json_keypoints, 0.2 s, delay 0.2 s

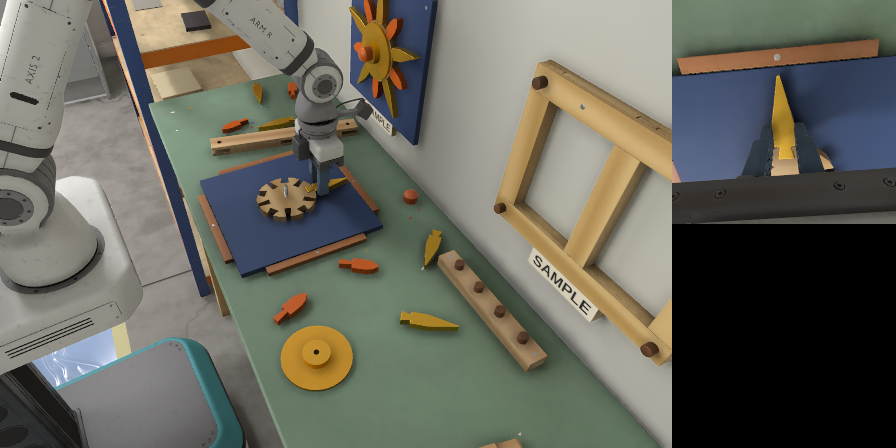R 535 -87 30, -1 -1 -100, -8 -100 1, 21. Camera 192 -730 639, 36 61 -70, 86 -51 0
{"arm": {"points": [536.3, -86.8, 149.6, 537.1, -67.1, 29.4, 533.7, -107.8, 29.7]}}

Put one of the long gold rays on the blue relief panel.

{"arm": {"points": [535.7, -88.0, 149.8, 537.4, -60.4, 29.8, 532.8, -115.0, 29.7]}}
